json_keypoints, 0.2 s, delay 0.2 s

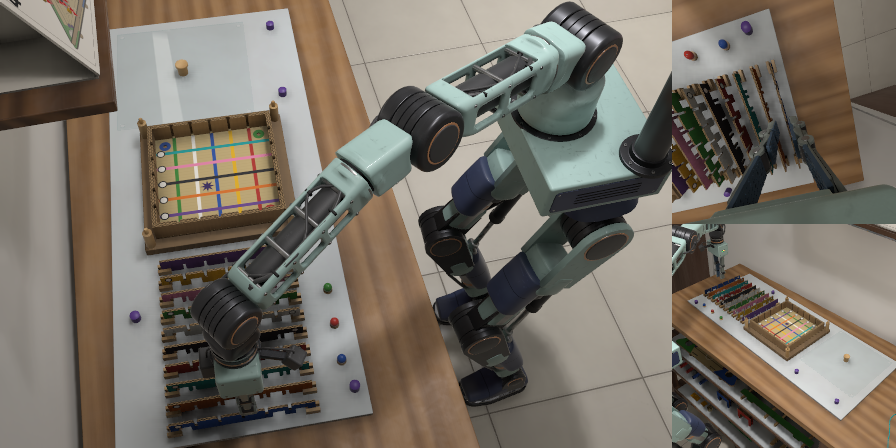R 640 347 104, 1 0 -100, 6 100 0, 20. Base. Camera 602 793 1231, -12 -54 -83, -97 22 0
{"arm": {"points": [638.7, 346.9, 223.7, 638.4, 327.1, 103.6, 640.8, 367.2, 103.7]}, "base": [0.0, 0.0, 0.000]}

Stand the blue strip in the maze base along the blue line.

{"arm": {"points": [632.6, 350.4, 179.3, 632.3, 330.4, 59.3, 634.3, 370.6, 59.3]}, "base": [0.0, 0.1, 0.000]}
